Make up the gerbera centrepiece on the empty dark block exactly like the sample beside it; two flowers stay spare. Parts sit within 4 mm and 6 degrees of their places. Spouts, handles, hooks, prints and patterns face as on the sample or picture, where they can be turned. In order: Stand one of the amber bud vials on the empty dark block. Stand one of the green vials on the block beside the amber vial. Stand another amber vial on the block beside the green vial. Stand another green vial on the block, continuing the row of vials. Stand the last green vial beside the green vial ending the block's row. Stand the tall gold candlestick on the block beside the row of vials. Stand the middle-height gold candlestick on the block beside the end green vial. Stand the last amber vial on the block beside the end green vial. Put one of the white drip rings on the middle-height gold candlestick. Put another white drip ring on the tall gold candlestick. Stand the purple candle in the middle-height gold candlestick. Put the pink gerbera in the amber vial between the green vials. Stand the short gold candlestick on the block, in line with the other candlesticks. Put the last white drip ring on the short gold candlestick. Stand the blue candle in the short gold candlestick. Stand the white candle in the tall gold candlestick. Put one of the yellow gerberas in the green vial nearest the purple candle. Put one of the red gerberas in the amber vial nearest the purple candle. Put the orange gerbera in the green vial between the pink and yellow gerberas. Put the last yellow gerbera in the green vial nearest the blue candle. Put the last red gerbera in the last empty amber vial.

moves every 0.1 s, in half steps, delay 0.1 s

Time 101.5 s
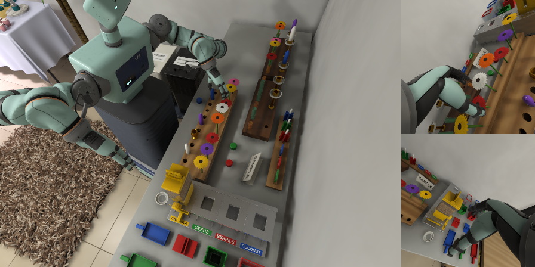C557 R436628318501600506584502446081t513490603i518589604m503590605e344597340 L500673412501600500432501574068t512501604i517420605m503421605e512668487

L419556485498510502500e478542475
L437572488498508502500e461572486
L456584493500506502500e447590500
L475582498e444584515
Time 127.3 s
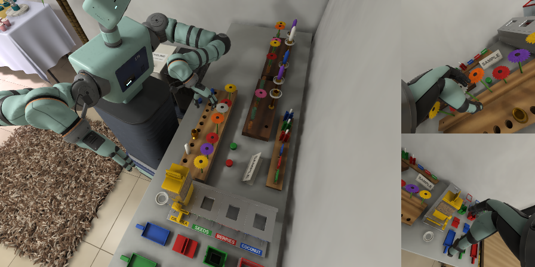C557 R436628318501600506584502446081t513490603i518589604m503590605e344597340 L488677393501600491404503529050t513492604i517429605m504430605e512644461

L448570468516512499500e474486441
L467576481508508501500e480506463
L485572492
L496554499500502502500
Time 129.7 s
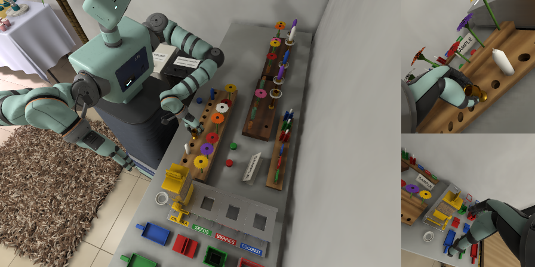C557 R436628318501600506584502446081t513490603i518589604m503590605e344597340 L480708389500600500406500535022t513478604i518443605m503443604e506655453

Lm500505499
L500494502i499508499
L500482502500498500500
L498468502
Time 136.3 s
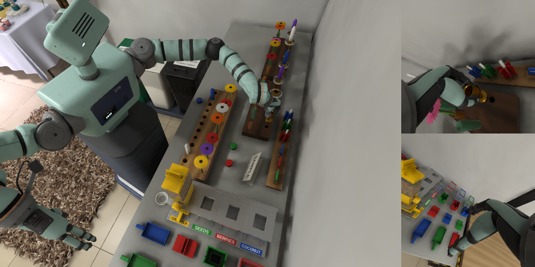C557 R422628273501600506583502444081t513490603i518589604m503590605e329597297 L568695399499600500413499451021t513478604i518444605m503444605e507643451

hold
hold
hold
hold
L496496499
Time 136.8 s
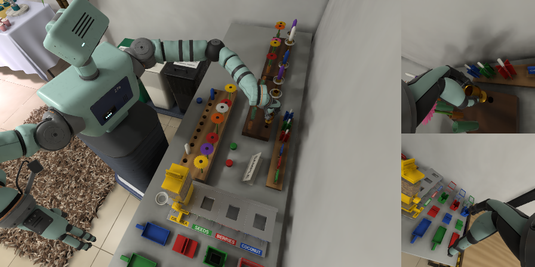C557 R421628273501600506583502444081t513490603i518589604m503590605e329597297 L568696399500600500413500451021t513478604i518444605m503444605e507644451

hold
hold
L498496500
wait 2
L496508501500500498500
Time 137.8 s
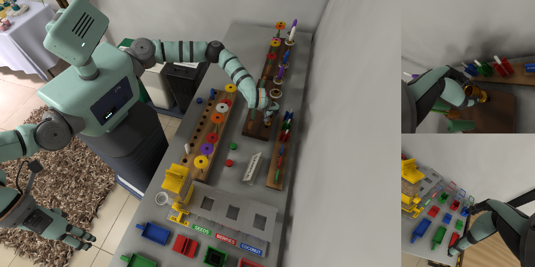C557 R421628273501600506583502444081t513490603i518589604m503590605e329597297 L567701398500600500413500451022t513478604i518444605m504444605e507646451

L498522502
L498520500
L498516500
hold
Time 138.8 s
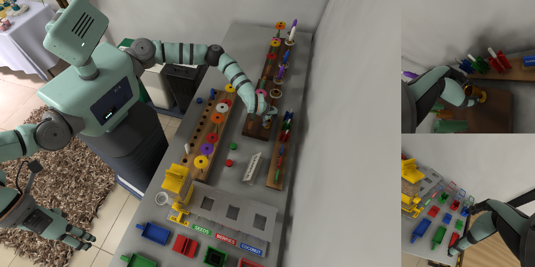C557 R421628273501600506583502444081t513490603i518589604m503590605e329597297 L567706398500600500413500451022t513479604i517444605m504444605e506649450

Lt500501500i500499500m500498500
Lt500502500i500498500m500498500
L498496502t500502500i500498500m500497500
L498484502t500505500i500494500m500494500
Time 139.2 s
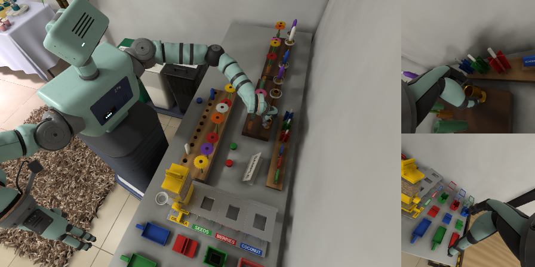C557 R421628273501600506583502444081t513490603i518589604m503590605e329597297 L567706398500600500413500451026t513481604i518442605m504442605e506649450

L496468503t500507500i500492500m500492500
L496450503
L498440502
L498442502
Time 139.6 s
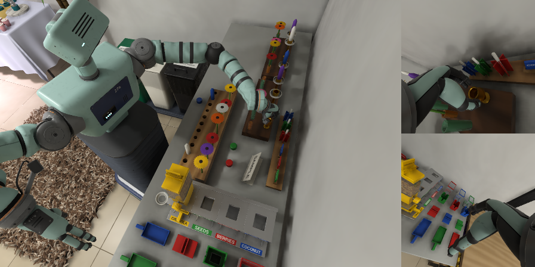C557 R421628273501600506583502444081t513490603i518589604m503590605e329597297 L567697399501600500413500451041t512487604i518434605m504433605e507645451

L498450500
L498472500
hold
L498496502
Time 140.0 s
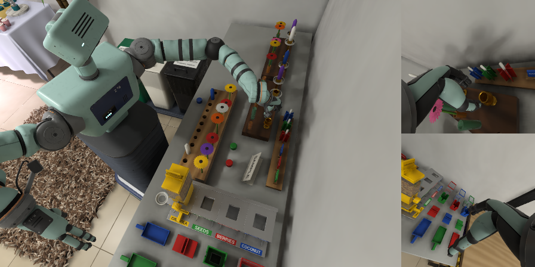C557 R421628273501600506583502444081t513490603i518589604m503590605e329597297 L567691398500600500413500451042t512488604i518433605m504433605e507642451

hold
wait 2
L482484489500508500500t500505500i500495500m500495500
L461470477500518500500t500511500i500489500m500489500
L443456464500528500500t500516500i500485500m500485500
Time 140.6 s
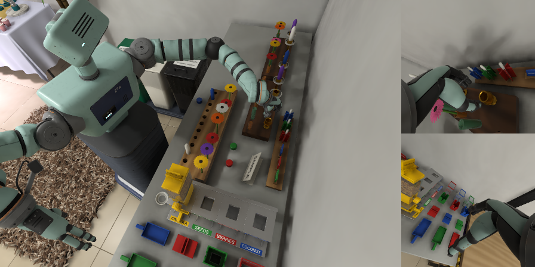C557 R422628273501600506583502444081t513490603i518589604m503590605e329597297 L565689397500600500411500455047t512490604i518431605m504431605e507641453

L429446454500534500500i500488500m500488500
L422440451500536500500e499468504
L422440449498538500500
L422440449500538502500
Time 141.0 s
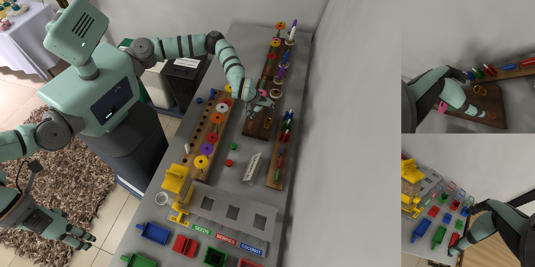C557 R421628273501600506583502444081t513490603i518589604m503590605e329597297 L547676385502600499402501482075t512505604i518416605m504417605e507634455

L420442450500538502500
L422442449500538502500
L422440449500540502500
L422438449500540502500
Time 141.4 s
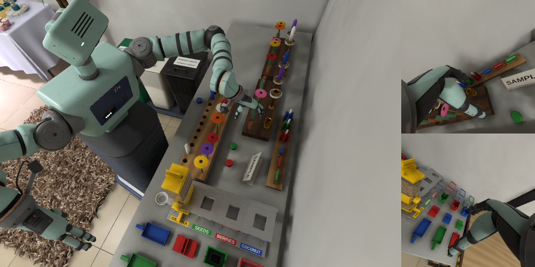C557 R421628273501600506583502444081t513490603i518589604m503590605e329597297 L532665375501600500400501508075t512505604i518416605m504417605e507628452

L420440450500538500500
L420440450498538500500
L422440451500538502500
L424442451500538502500
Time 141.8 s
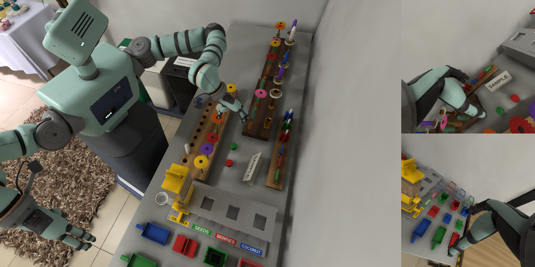C557 R421628273501600506583502444081t513490603i518589604m503590605e329597297 L513651362501600500408501540075t512505604i518416605m504417605e506622444

L422442451500538500500
L422444451498538500500e493486448
L422446451498538502500e490486447
L424450451500538502500e488486445
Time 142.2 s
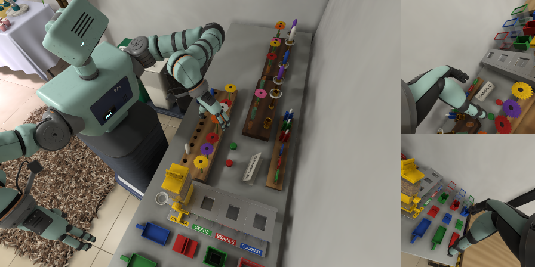C557 R421628273501600506583502444081t513490603i518589604m503590605e329597297 L496639351501600500423501564075t512505604i518416605m504417605e504617433

L422452451500538500500e485490440
L422458451498536500500
L424462453498536500500
L424470453500538500500
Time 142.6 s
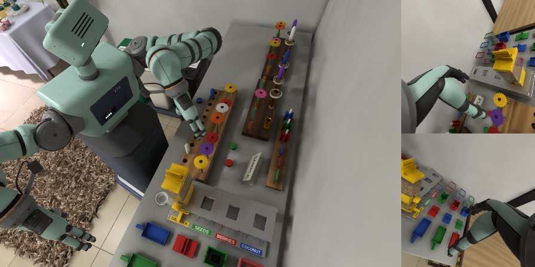C557 R421628273501600506583502444081t513490603i518589604m503590605e329597297 L481631341501600500442501581075t512505604i518416605m504417605e500614420

L422476453500538500500
L422488453498538500500e474518436
L424500453498538500500e472526434
L426520453498538500500e472538438
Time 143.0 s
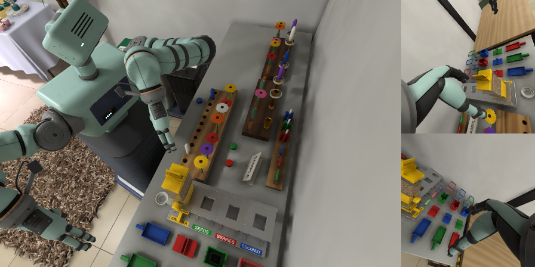C557 R421628273501600506583502444081t513490603i518589604m503590605e329597297 L464627329501600500468500595075t512505604i518416605m504417605e493616406

L426540453498536500500e473550442
L436562461500530500500e476564449
L450580471500524502500
L464594480498518502500
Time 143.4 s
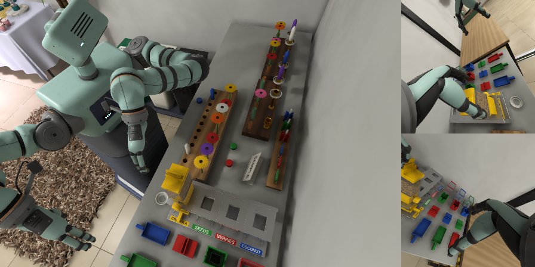C557 R421628272501600506583502444081t513490603i518589604m503590605e329597297 L448641318500600500494500600075t512505604i518416605m504417605e488628395

L475600488498512500500
L487604494498508500500
L493604497e495588505
L496606501e492586510
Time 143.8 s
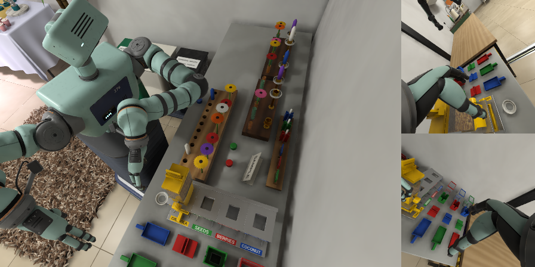C557 R421628273501600506583502444081t513490603i518589604m503590605e329597297 L445662316500600500501500600075t512505604i518416605m504417605e488647395

L498606502e493582516
L500604502e489578518
L500604502
L499604504
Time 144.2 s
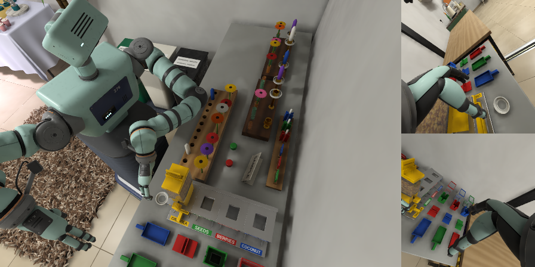C557 R421628273501600506583502444081t513490603i518589604m503590605e329597297 L445686316500600500501500600075t512505604i518416605m504417605e485664399

L499604504
L500592502
L500578502
L500558502
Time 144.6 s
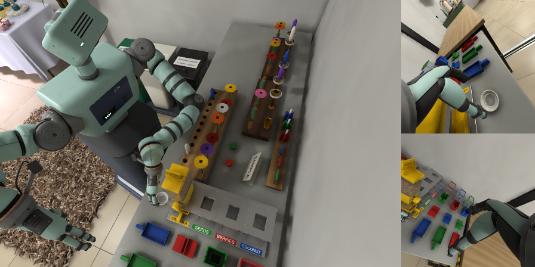C557 R421628273501600506583502444081t513490603i518589604m503590605e329597297 L445708316500600500501500600075t512505604i518416605m504417605e482676403

L498538502
L499518504
hold
hold
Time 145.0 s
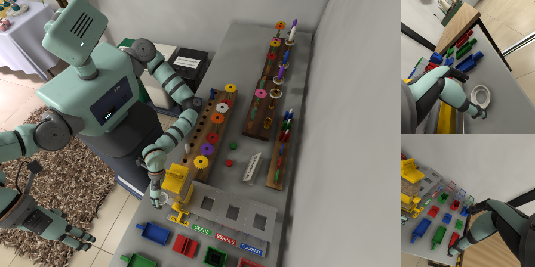C557 R421628273501600506583502444081t513490603i518589604m503590605e329597297 L444715316500600499501501600075t512505604i518416605m504417605e480679404

L500496502
L500498502t500497500i500502500m500503500
L501506504t500491500i500508500m500509500
L501516504502500500500t500488500i500511500m500512500
L501520504t500488500i500510500m500512500
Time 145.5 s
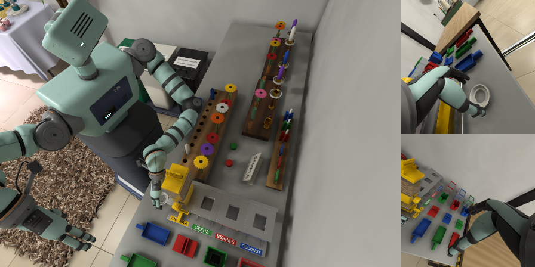C557 R421628273501600506583502444081t513490603i518589604m503590605e329597296 L445718316500600500501500600056t513495605i518426606m504426605e480679405

L501520504t500495500i500509500m500505500
L501518504t500495500i500504500m500505500
L498516502t500496500i500504500
L498510502i500501500m500502500
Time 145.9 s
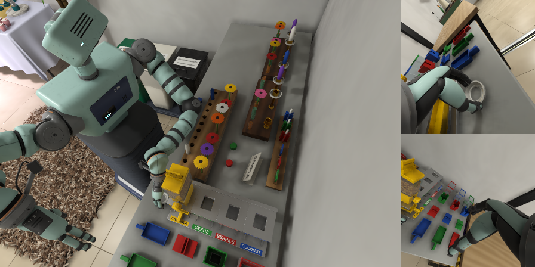C557 R421628273501600506583502444081t513490603i518589604m503590605e329597297 L445722316500600500501500600047t512491604i518431606m504431605e479681405

Lt501493500i500504500
hold
Lm500502500
hold
L500502502
L500488502
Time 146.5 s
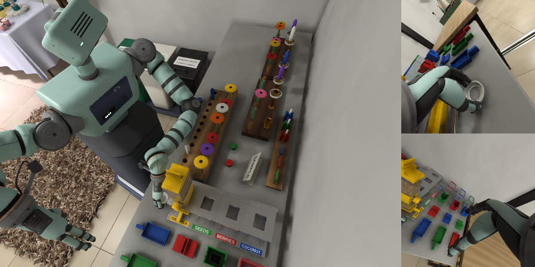C557 R421628273501600506583502444081t513490603i518589604m503590605e329597296 L445722316500600500501500600046t512490605i518431606m503431605e479681405

L500466502
L500434502t500493499i500505499m500504499
L499408504t500502500i500499500m500501500
L499400504
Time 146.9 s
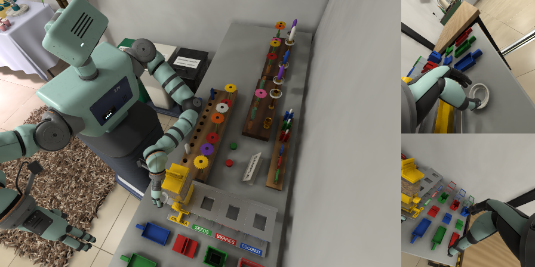C557 R421628272501600506583502444081t513490603i518589604m503590605e329597297 L445712316500600500501500600035t513483604i518436605m503434605e482676403

L498434502
hold
hold
L500476502t500501500m500499500
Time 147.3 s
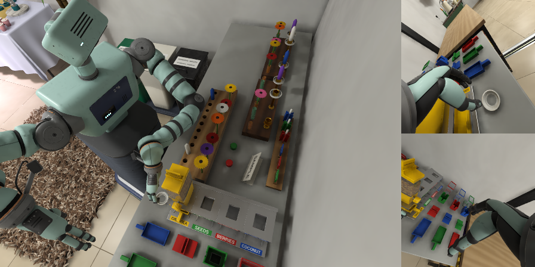C557 R421628273501600506583502444081t513490603i518589604m503590605e329597296 L445701316500600500501500600040t513487605i518434606m503434605e483672401

L499452504t500507500i500494500m500493500
L499436504t500512500i500488500m500488500
L498430502t500516500i500484500m500484500
L498438502
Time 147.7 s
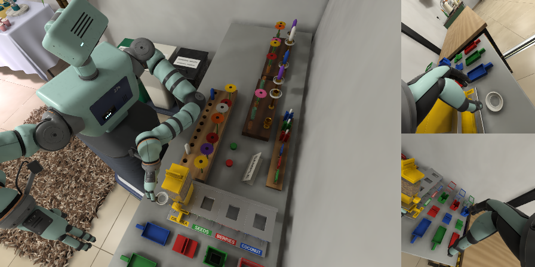C557 R421628273501600506583502444081t513490603i518589604m503590605e329597297 L445689316500600500501500600063t513498605i518422606m503422605e485664399

L500454502m500494500
L501482504
L501512504t500501500
L499542504
